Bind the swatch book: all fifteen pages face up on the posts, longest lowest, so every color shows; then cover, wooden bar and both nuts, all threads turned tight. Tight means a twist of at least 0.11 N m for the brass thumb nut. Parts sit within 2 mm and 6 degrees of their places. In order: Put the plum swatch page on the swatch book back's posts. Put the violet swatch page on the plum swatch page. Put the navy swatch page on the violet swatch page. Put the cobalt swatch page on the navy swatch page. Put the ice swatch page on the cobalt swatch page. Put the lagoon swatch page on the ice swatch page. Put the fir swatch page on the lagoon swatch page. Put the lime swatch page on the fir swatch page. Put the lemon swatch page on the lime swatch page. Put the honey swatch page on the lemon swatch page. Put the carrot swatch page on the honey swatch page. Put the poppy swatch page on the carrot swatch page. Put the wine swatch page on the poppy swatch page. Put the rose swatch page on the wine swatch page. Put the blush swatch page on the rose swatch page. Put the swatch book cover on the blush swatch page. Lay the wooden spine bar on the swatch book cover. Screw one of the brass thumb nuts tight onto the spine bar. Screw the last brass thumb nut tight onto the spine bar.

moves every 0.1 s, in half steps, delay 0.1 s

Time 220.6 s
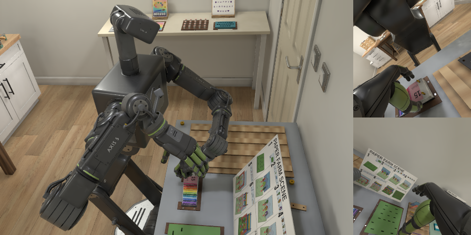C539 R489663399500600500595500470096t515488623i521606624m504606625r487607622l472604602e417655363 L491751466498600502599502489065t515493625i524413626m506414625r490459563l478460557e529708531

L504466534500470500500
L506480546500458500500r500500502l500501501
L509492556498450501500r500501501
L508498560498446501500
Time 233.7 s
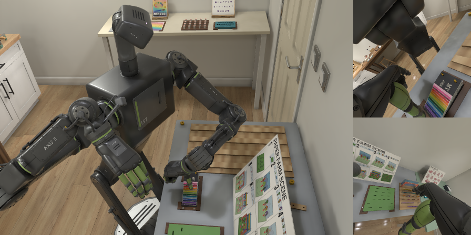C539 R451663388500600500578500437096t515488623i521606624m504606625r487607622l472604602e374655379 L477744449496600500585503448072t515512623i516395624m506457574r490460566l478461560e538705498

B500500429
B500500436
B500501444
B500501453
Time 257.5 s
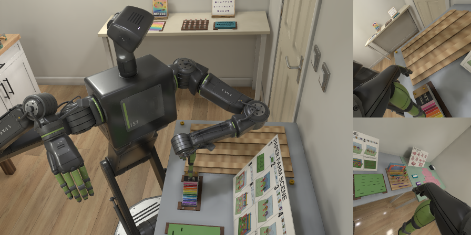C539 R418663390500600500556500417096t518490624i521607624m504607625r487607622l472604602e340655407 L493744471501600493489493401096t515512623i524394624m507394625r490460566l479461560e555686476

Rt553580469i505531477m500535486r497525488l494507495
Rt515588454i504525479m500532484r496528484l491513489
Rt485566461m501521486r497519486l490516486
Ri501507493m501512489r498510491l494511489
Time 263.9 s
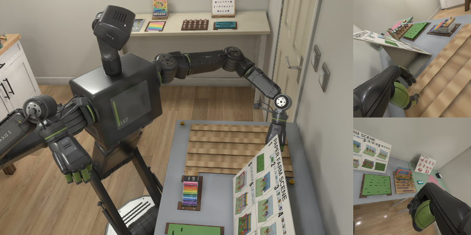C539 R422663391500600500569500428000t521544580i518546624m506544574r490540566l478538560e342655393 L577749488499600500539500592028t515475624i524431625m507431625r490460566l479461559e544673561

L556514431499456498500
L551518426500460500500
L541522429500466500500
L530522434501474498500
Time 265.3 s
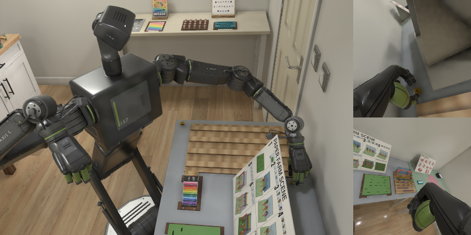C539 R422663391500600500569500428000t521544580i518546624m506544574r490540566l478538560e342655393 L595760460500600500491500600028t515475624i524431625m507431625r490460566l479461559e549683535

L498496501
hold
hold
hold
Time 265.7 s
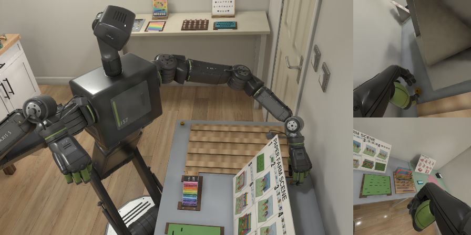C539 R422663391500600500569500428000t521544580i518546624m506544574r490540566l478538560e341655393 L595760460500600500491500600028t515475624i524431625m507431625r490460566l479461559e549681534

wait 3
L496508501
L496518501
L498522501
L500518500
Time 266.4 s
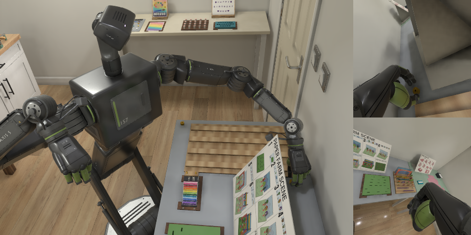C539 R422663391500600500569500428000t521544580i518546624m506544574r490540566l478538560e341655393 L595762460500600500491500600028t515475624i524431625m507431625r490460566l479461559e549683534

L498512501
hold
L499500502
hold
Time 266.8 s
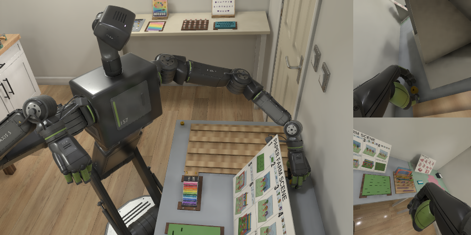C539 R422663391500600500569500428000t521544580i518546624m506544574r490540566l478538560e341655393 L595765460500600500491500600028t515475624i524431625m507431625r490460566l479461559e548685533

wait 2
Lt500496500i500504500m500504500
hold
Li500504500m500504500
Lt500497500i500504500m500504500
Lt500497500i500504500m500504500
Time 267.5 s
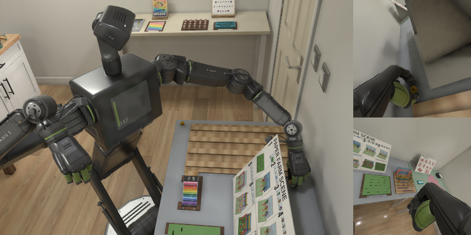C539 R422663391500600500569500428000t521544580i518546624m506544574r490540566l478538560e341655393 L595765460500600500491500600021t515471624i524435625m507435625r490460566l479461559e548685533

Lt500497500i500504500m500504500
Lt500501500i500504500m499500500
Li500504500m500499500
Li500505500
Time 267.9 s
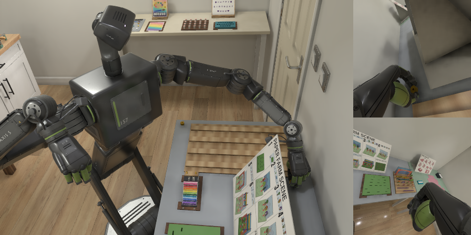C539 R422663391500600500569500428000t521544580i518546624m506544574r490540566l478538560e341655393 L595765460500600500491500600016t515470624i524440625m506438625r490460566l479461559e548685533

Lt500499500i500501500m500501500
L498498501t500493499i499501499m500503499r500500499l500500499
Lt501492498m500504499r500500497l501500497
L498494501
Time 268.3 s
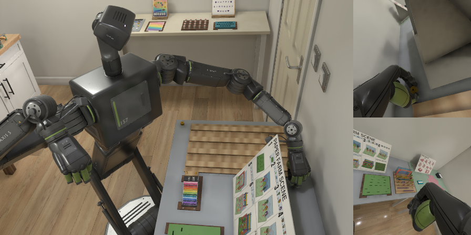C539 R422663391500600500569500428000t521544580i518546624m506544574r490540566l478538560e341655393 L595765460500600500491500600016t515471624i524442625m506438625r490460566l479461559e548685533

L498488501t500493498i500504499m500504498r500500497
L499484502t500492498i500505499m499505498r500500497l500500498
L499484502m499506498l500500498
L497480505t500491498r500500497l500499498
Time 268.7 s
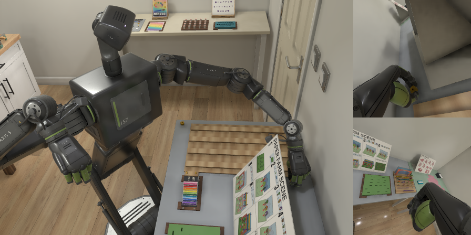C539 R422663391500600500569500428000t521544580i518546624m506544574r490540566l478538560e341655393 L595763460500600500491500600013t516469624i524442625m506438625r490460562l479461556e548684533

L495472512r500500497l501499498
L492466530500502500500t500490498i499504499m500506498l500499498
L484464549500506500500r500499498l500499498
L472464565500510500500t500490497i499504498m500507497r500499498l500499498
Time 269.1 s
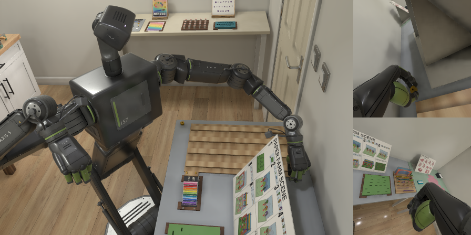C539 R422663391500600500569500428000t521544580i518546624m506544574r490540566l478538560e341655393 L594758463500600500492500600012t516468624i524443625m506439625r490460559l479460553e549681538

L458468576500516500500
L441472579501522502500t500489497i499504498r500499499l500499499
L425474575501526502500t500487496i499505498m500508497e473470583
L410478569501530502500r499499499e473466575
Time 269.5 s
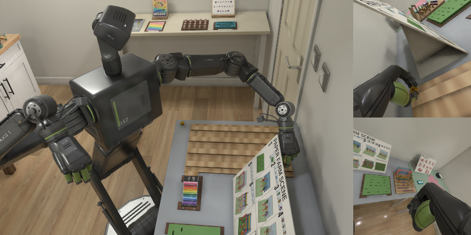C539 R422663391500600500569500428000t521544580i518546624m506544574r490540566l478538560e341655393 L586752478500600500503500600012t516468624i524443625m506439625r490459557l478459551e546675556

L401482558500530500500r499499499
L393484545500528500500r499498499
L389488532501528502500
L385490521501526502500
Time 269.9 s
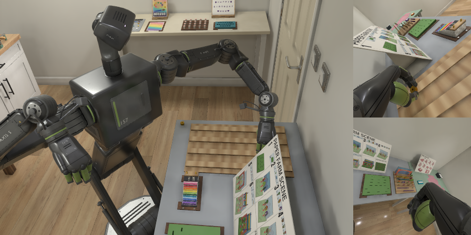C539 R422663391500600500569500428000t521544580i518546624m506544574r490540566l478538560e342655393 L565747491501600500525500597012t516468624i524444624m506439625r490458556l478458551e539668572

L379492516501526502500
L381492509501524502500
L388494497501522502500
L394494476501522502500
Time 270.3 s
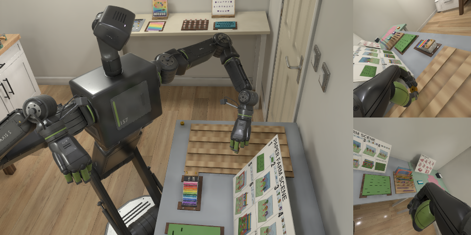C539 R422663391500600500569500428000t521544580i518546624m506544574r490540566l478538560e342655393 L540746495501600500543500590012t516468624i524444624m506439625r489457556l478458551e533665580

L400496455500522500500
L408496438500522500500
L412498424500520500500e547536421
L418498418498520501500e546540404
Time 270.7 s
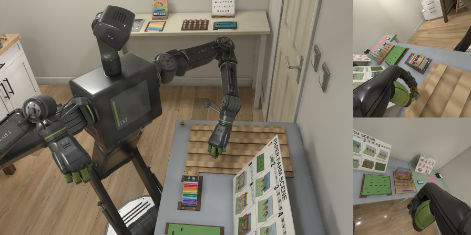C539 R422663391500600500569500428000t521544580i518546624m506544574r490540566l478538560e342655393 L517745486500600500557499582012t516468624i524444624m506439625r489457556l478458551e538669573

L423498419498518501500e539542396
L428502430501516502500e532536398
L444504446500512500500
L464504465498508501500t499487496i499504499m500508496
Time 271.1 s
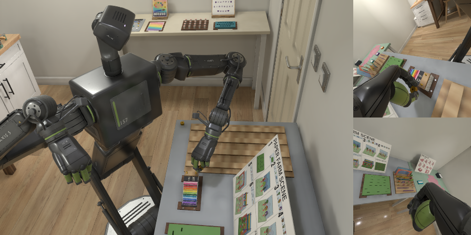C539 R422663391500600500569500428000t521544580i518546624m506544574r490540566l478538560e342655393 L501745469500600501568500573012t516468624i524444624m506439625r489457556l478458551e547677552

L481504485498504501500
L493504496
hold
hold
